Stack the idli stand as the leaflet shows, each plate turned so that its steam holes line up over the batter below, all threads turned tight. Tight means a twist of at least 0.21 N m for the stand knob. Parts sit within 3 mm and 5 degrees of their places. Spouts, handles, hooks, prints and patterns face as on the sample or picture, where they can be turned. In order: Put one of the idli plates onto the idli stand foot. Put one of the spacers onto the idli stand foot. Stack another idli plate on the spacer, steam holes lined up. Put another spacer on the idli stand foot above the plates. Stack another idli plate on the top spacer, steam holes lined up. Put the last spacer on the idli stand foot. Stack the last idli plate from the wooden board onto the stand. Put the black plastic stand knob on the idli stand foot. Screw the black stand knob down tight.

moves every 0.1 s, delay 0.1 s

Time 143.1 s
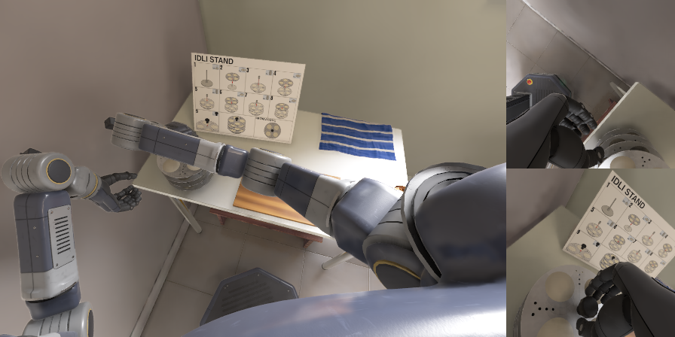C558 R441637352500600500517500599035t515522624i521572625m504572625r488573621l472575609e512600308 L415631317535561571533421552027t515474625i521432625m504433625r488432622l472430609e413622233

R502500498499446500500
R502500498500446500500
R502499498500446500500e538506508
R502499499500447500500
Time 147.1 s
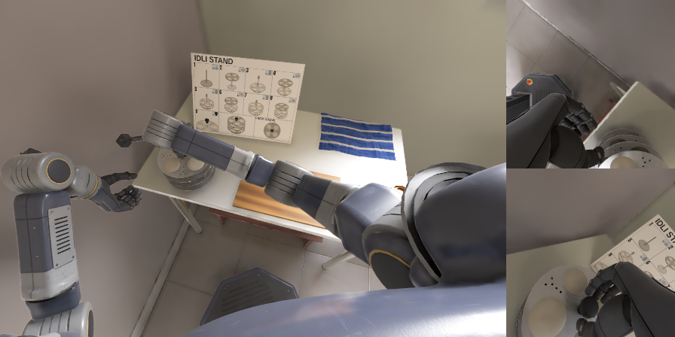C558 R441637352501600500458501591036t514522624i521572625m504573625r488573621l472575609e524609305 L415630317535561571533421552027t515474625i521432625m504433625r488432622l472430609e412622233

R502500499500446500500
R503499500500447500500
R503498501499448501500
R503499501499448501500
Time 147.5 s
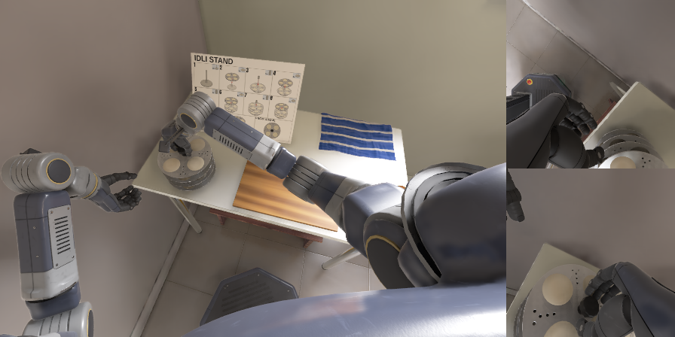C558 R442637351501600500406501533036t514522624i521572625m504573625r488573621l472575609e532607310 L415630317535561571533421552027t515474625i521432625m504433625r488432622l472430609e412622233

R502499501499449500500
R501499500499456500500
R501498500500464501500t501504500i500497500m500495500r500497500l500496500
R501498499500477501500i500496500r500496500l500495500
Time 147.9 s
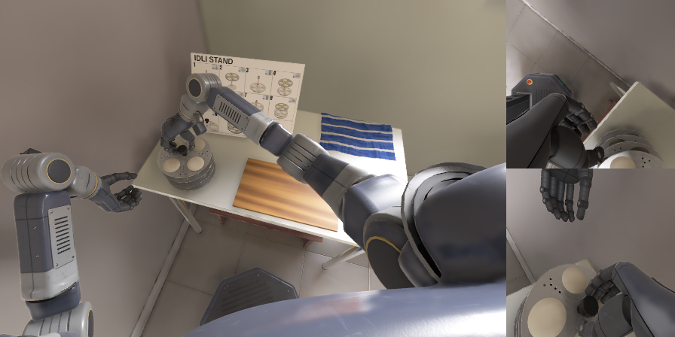C558 R442637352500600500405501468034t515522624i521571625m504572625r488572621l472574609e526597317 L415631317535561571533421552027t515474625i521432625m504433625r488432622l472430609e413622233

Rt500504500i500496500m500495500r500496500l500495500
R502499499500510500500t500504500i500496500m500495500r500496500l501495500
R502500498500527500500i500496500m500494500r500496500l501495500e520518493
R501500498500541500500t500499500i500501500m500499499r500495500l500495500e521527485
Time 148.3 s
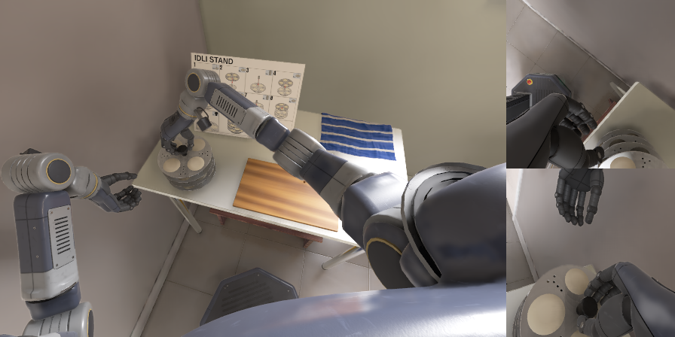C558 R442637352500600500402500479026t514526624i521567625m504567626r488567621l473567609e528599316 L415631317535561571533421552027t515474625i521432625m504433625r488432622l472430609e413622233

R501501499501549500500t501505499i500498499m501497498r500495500e513531477
R501501499501552500500t502511498i499496499m501496498
R501499500500552500500t502514496i499493498m500494498
R500499500500552500500t501512497m500493498
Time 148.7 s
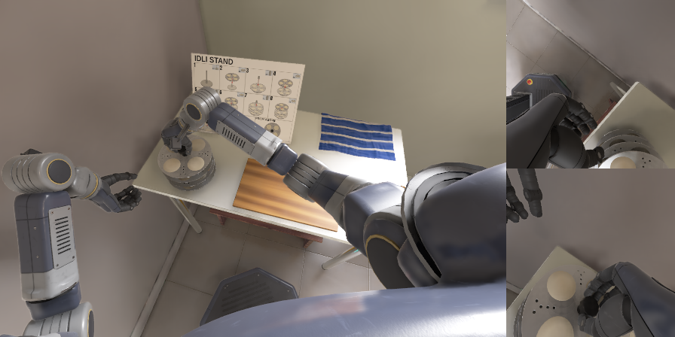C558 R442637351500600500414501551024t515529624i521567625m504569626r488562621l472564609e532610307 L415631317535561571533421552027t515474625i521432625m504433625r488432622l472430609e413622233

R500500500500552500500i500492498m500492498r500499500l500499500
R500499500501553500500
R501499500501555500500
R501499501500556500500
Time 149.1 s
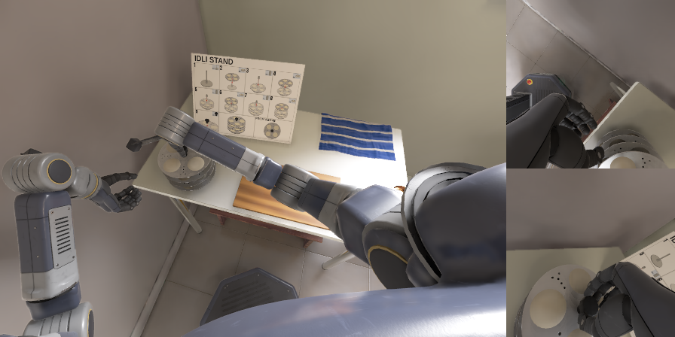C558 R441638352500600500476500597024t515529624i522567625m504568626r488561621l472563609e520609302 L415631317535561571533421552027t515474625i521432625m504433625r488432622l472430609e413622233

R501499501500556500500
R501499500501550500500t500505499i500497500m500497499
R502499500501541500500t500501500i500501500m500501500
R502499499500518500500t500499500i500502500m500502500r500502500l500502500
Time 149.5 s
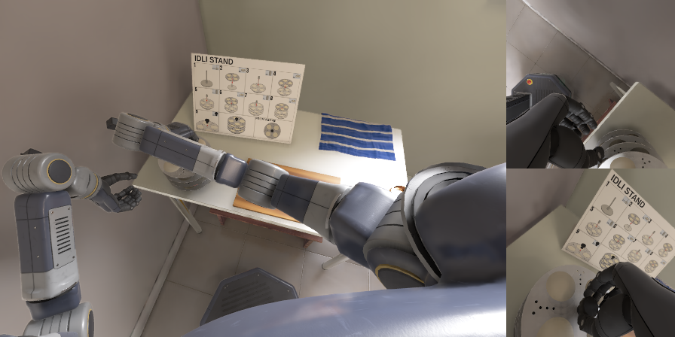C558 R441638352500600500547500588025t515527624i522567625m504568626r488561621l472563609e502598300 L415631317535561571533421552027t515474625i521432625m504433625r488432622l472430609e413622233

R502499498500489500500t500498500i500503500m500503500r500504500l500504500e510506505
R502499499500466500500t500496500i500504500m500504500r500505500l500505500
R502500499500453500500
R502500498499447500500t500496500i500501500r500508500l500508500
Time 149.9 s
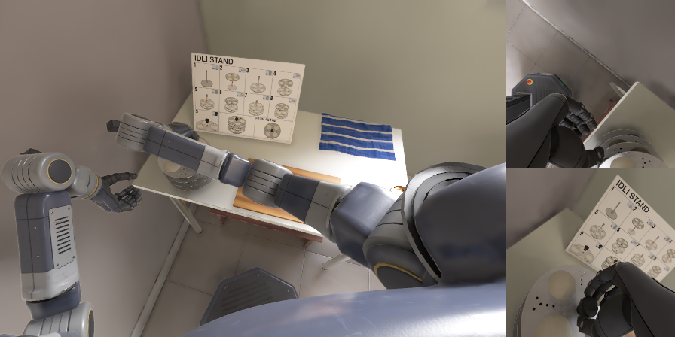C558 R441637352501600500510500600033t515524624i522572625m504573626r488566621l472568609e512605302 L415631317535561571533421552027t515474625i521432625m504433625r488432622l472430609e413622233

R502500498500446500500i499500500m500500499
R502499498500446500500e538512506
R502499498500445500500
R502499499499446501500
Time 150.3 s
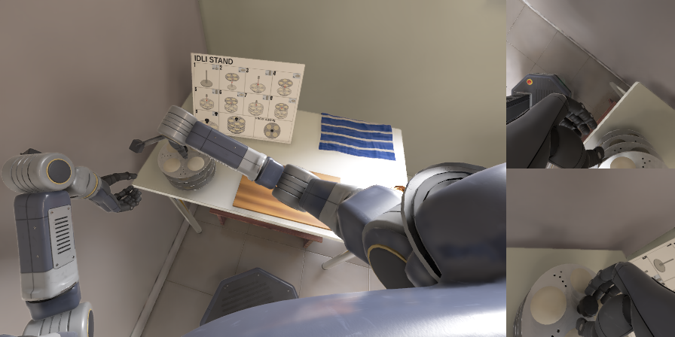C558 R442637351501600500434501575035t515522624i521572625m504573625r488572621l472575609e528611304 L415631317535561571533421552027t515474625i521432625m504433625r488432622l472430609e412622233

R502499500499447501500
R502499501500448501500i500501500m500499500
R502499501500448500500
R501498500499452500500
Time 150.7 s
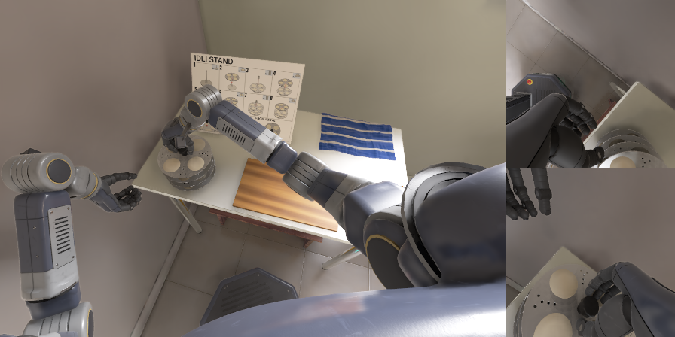C558 R442638352501600501400501506036t515522624i521572625m504572625r488573621l472575609e530605311 L415631317535561571533421552027t515474625i521432625m504433625r488432622l472430609e412622233

R501498500499459501500
R501498499499469501500t500505500i500495500m500495500r500496500l501495500
R501498499500482501500
R501499499500499500500i500495500m500495500r500496500l500495500
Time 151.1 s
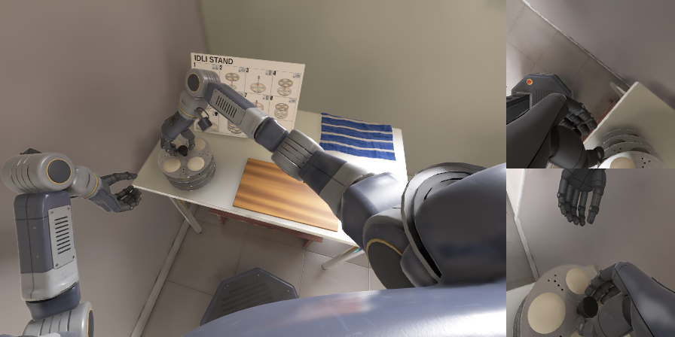C558 R442637352500600500408500460029t515525624i521569625m504568625r488570621l473571609e524595317 L415631317535561571533421552027t515474625i521432625m504433625r488432622l472430609e413622233

R501500499500518500500t500504500i500495500m500495500r500496500l500495500
R501500499500533500500t500499500i500495500m500495500r500496500l500495500
R501500498500544500500t501503500i500499500m500499500r500494500l500495500
R501500498500551500500t502509498i500497499m500498499e510529476
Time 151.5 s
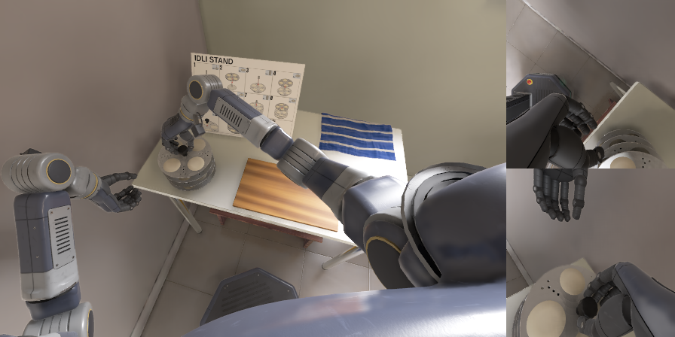C558 R442637351500600500400500503027t514525625i521566626m504567626r488564621l472565609e530604312 L415631317535561571533421552027t515474625i521432625m504433625r488432622l472430609e413622233

R501500500501553500500t502514496i500495498m501496498
R500500500501553500500t502513496i499494498m501494497
R500500500500555500500t501513497i499492498m500492497r500498500l500499500
R500500500500556500500
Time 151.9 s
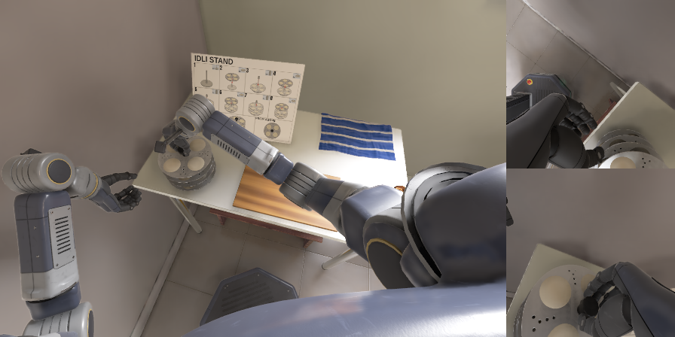C558 R442638351500600500432500574024t515528624i521566625m504568625r488561621l472563609e528612303 L415631317535561571533421552027t515474625i521432625m504433625r488432622l472430609e413622233

R501499500500556500500t501512497m500492498
R501499501500556500500
R501500501500556499500
R501499500501553499500t500508498i500495498m501495498
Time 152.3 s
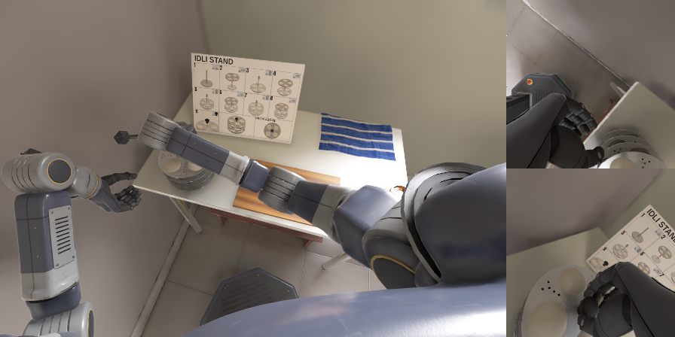C558 R441638352500600499509501600024t515528624i521566625m503567626r488560621l472563609e511606300 L415631317535561571533421552027t515474625i521432625m504433625r488432622l472430609e413622233

R501499500501545500500t500502500i500499500m500499500
R502499499500534500500t500499500i500502500m500501500r500501500l500501500
R502499498500518500500t500498500i500503500m500503500r500503500l500503500
Rt500497500i500504500m500504500r500504500l500504500
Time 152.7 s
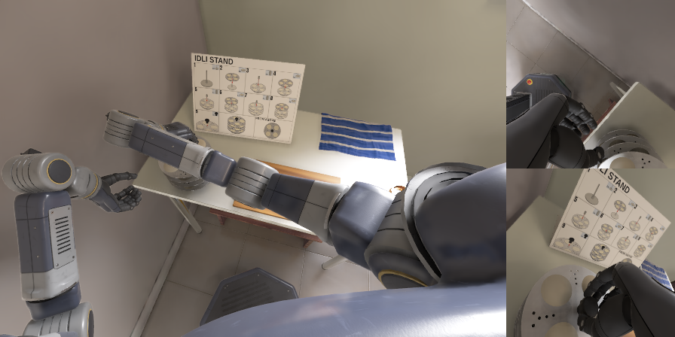C558 R442638352501600500556500583028t515527624i522569625m504570626r488561621l472564609e498596299 L415631317535561571533421552027t515474625i521432625m504433625r488432622l472430609e413622233

Rt500495500i500504500m500504500r500507500l500507500
Ri499504500m500502499r500510500l500510500
Ri499501500
hold
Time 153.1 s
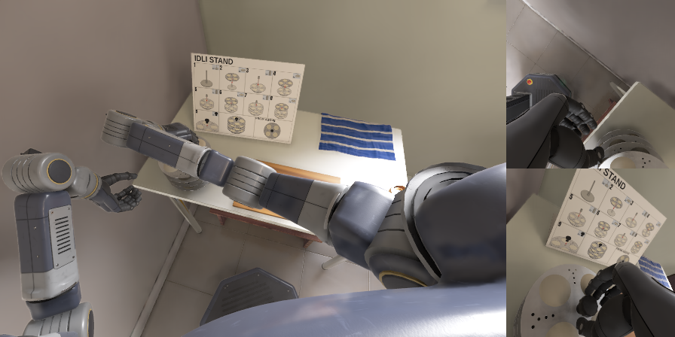C558 R441638352501600500557500582036t515522624i521573625m504573625r488571621l472574609e498596299 L415631317535561571533421552027t515474625i521432625m504433625r488432622l472430609e413622233

R500499501
hold
hold
hold
R502499499500486500500
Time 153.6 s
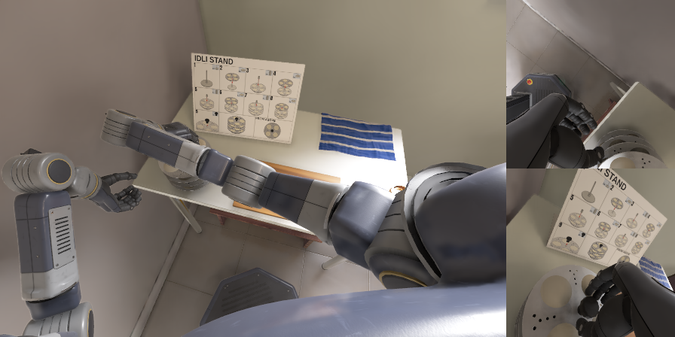C558 R441638352500600500556500583036t515522624i521572625m504573625r488572621l472575609e498596299 L415631317535561571533421552027t515474625i521432625m504433625r488432622l472430609e413622233

R502500499500470500500e529524506
R503500499500458500500
R502499498499450500500
R502499498499447500500
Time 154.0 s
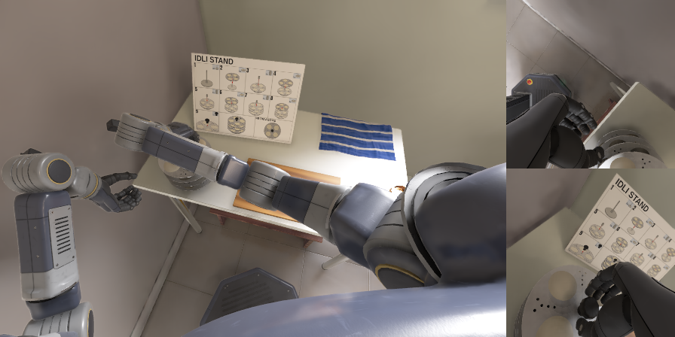C558 R441638352501600500511500599036t515522624i521572625m504573625r488573621l472575609e513607301 L415631317535561571533421552027t515474625i521432625m504433625r488432622l472430609e413622233

R502500498500446500500e540517504
R502500499500445501500
R502499499500446501500
R503499500500447500500
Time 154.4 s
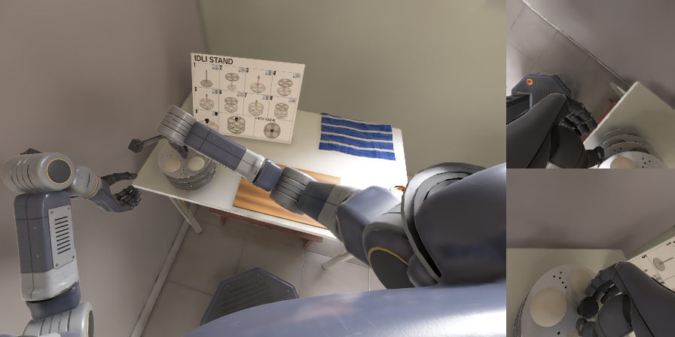C558 R442638352501600500435501576036t515522624i521572625m504573625r488573621l472575609e528612303 L415631317535561571533421552027t515474625i521432625m504433625r488432622l472430609e412622233

R503499500500447500500
R502499501499448500500
R502499501499449500500
R501498500499454501500
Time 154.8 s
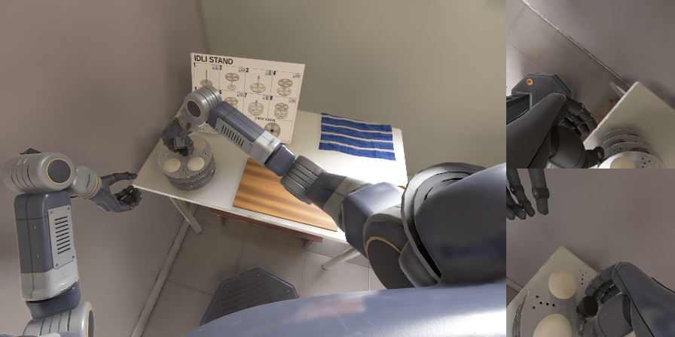C558 R442638352501600501400501508036t515522624i521572625m504573625r488573621l472575609e528604311 L415631317535561571533421552027t515474625i521432625m504433625r488432622l472430609e412622233

R501498500499462501500t500502500i500497500m500498500r500498500l500498500
R501498499500475501500t500505500i500495500m500496500r500496500l500495500
R501498499500488500500i500495500m500496500r500496500
R502499499500506500500t500504500i500495500m500496500r500496500l500495500
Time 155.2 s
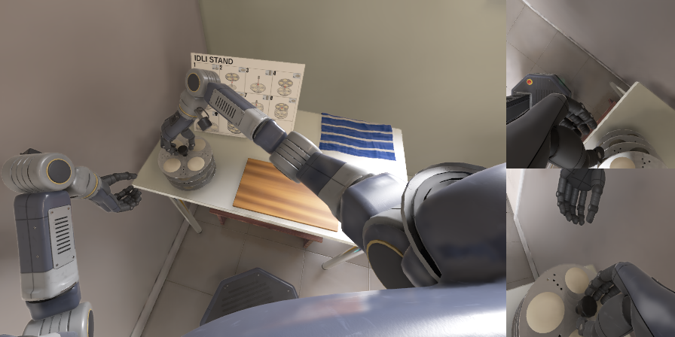C558 R442637352500600500408500461030t515524624i521569625m504570625r488570621l472572609e522596316 L415631317535561571533421552027t515474625i521432625m504433625r488432622l472430609e413622233

R501500499500524500500t500499500i500499500m500496500r500496500l500495500
R501500498500539500500m500496500r500496500l501495500
R501500499501548500500m500495500r500496500l501494500
R500500499501552500500t501503500i500497500m501500500r500496500l500497500
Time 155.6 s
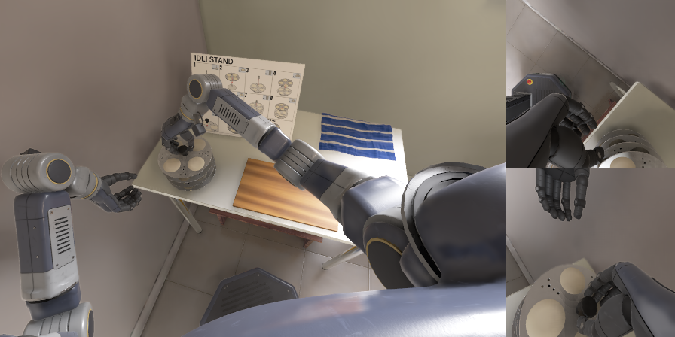C558 R442637352501600500400501501028t515524624i521568626m504567625r488565621l472566609e529606310 L415631317535561571533421552027t515474625i521432625m504433625r488432622l472430609e412622233

R500499499500553500500t501508499i500494499m500498499e502516483
R500499500500553501500t501513497i500492498m500497498
R500500500500553501500t501514496i500491497m500495498
R500499500500554500500t502514496i500491497m500494498r500498500l500498500
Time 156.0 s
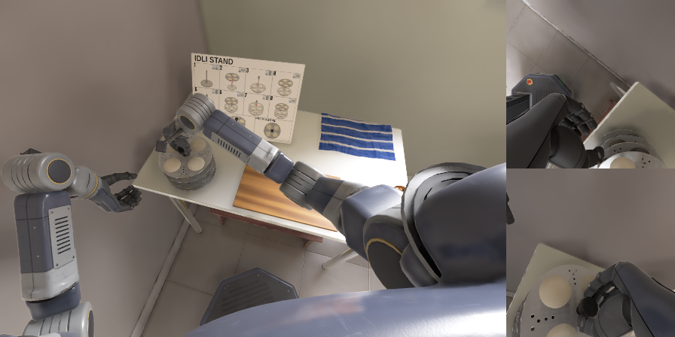C558 R442638352500600500430500572025t515527624i521566626m504567625r488562621l472563609e527612303 L415631317535561571533421552027t515474625i521432625m504433625r488432622l472430609e413622233

R500499501500555500500
R500499501501556500500t502513497e459481499
R500499501501556499500i499491498
R501499501500551499500t501507498i499496499m500497499
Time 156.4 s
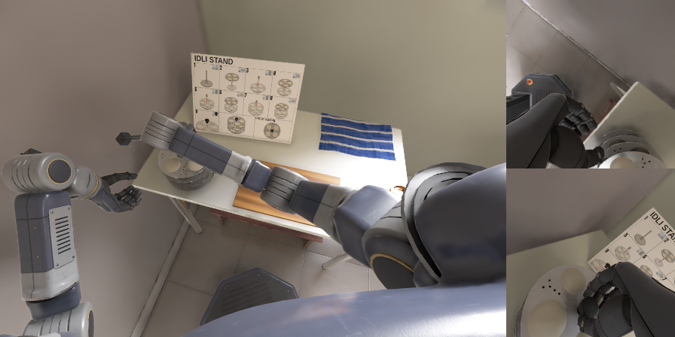C558 R441638352500600500505500600024t514527624i522566625m503567625r488560621l472562609e510605301 L415631317535561571533421552027t515474625i521432625m504433625r488432622l472430609e413622233

R501499500500543500500t500501500i500501500m500501500
R501499499500522500500t500499500i500502500m500502500r500502500l500502500
R501498498500492500500t501498500i500503500m500503500r500504500l500504500
R502499499500468500500t501496500i500503500m500503500r500505500l500505500
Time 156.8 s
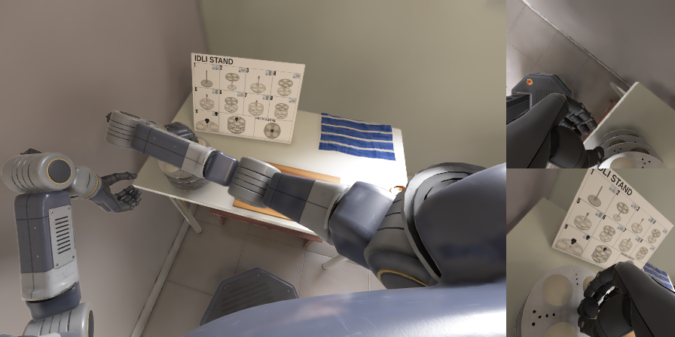C558 R441638353500600500548500587028t514526624i522568625m503569626r488561621l472563609e503599300 L415631317535561571533421552027t515474625i521432625m504433625r488432622l472430609e413622233

R503500499500454500500i500503500r500504500l500504500
R503500498500448500500i500503500m500502500r500507500l500506500e545525506
R502499497500446500500r500508500l500509500
R502500498499445500500m501501500
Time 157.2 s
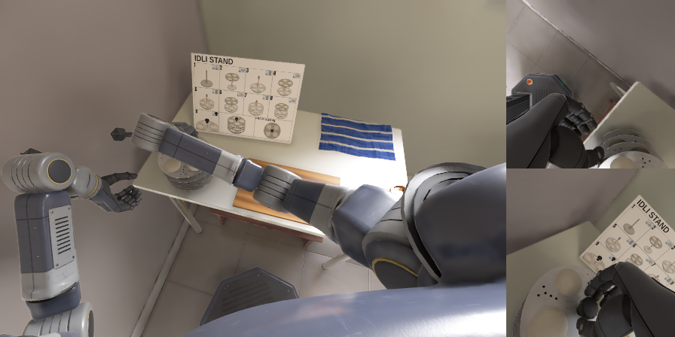C558 R441638352500600500481500598034t515522624i521571625m503572625r488568621l472569610e520610302 L415631317535561571533421552027t515474625i521432625m504433625r488432622l472430609e412622233

R502500499499445500500
R502499499500446500500
R502499500500447500500
R502499500500448500500
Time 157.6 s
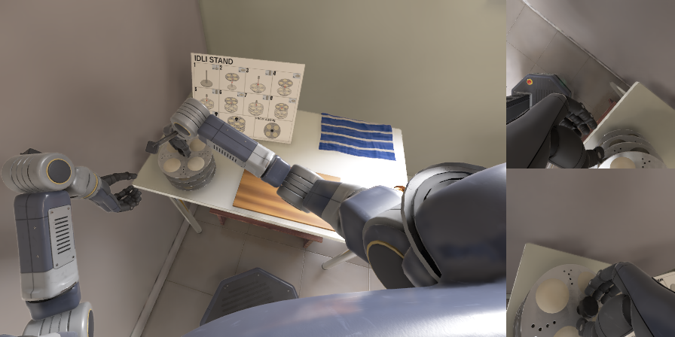C558 R442638352501600500416501554035t514522624i521572625m504573626r488573621l472575609e530610306 L415631317535561571533421552027t515474625i521432625m504433625r488432622l472430609e412622233

R502499501499449501500
R502499500499451501500
R501498500499457501500
R501498500499468500500t501505500i500495500m500495500r500496500l500496500
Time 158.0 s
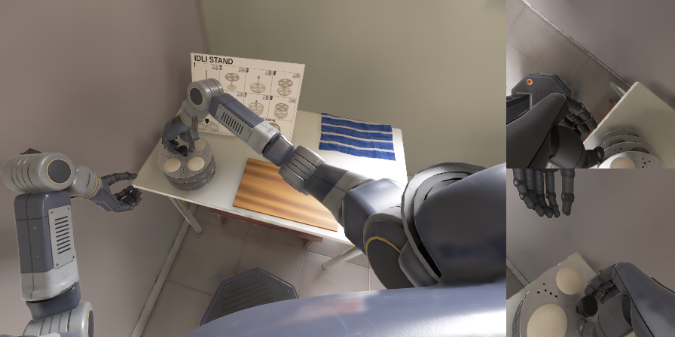C558 R442638352500600501402500483035t514522624i521572625m504573626r488573621l472575609e526600314 L415631317535561571533421552027t515474625i521432625m504433625r488432622l472430609e412622233

R501498499500481500500
R501499498500497500500i500495500m500494500r500496500l501496500
R501499499500516500500t500499500i500495500m500494500r500496500l501495500
R501500499500532500500i500497500m500494500r500496500l500495500
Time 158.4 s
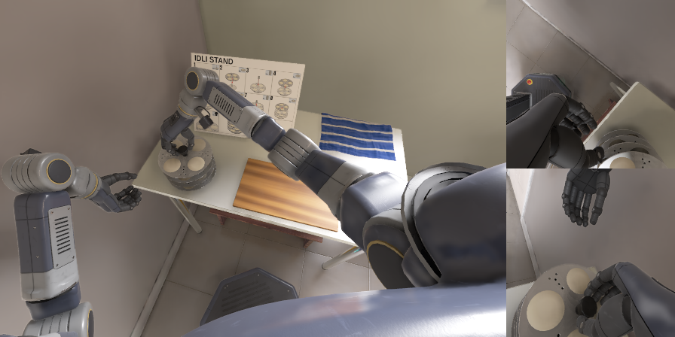C558 R442638352501600500406500465027t515525624i522567626m504567626r488568621l472571610e525598315 L415631317535561571533421552027t515474625i521432625m504433625r488432622l472430609e413622233

R502500499500544500500t500501500i499499500m500499500r500494500l500493500e522527484
R502500499501550500500t501508499i499497499m500499499r500494500l500494500
R501500499501553500500t501513498i499494498m500497498
R500500500500553501500t501514497i500492498m500495498
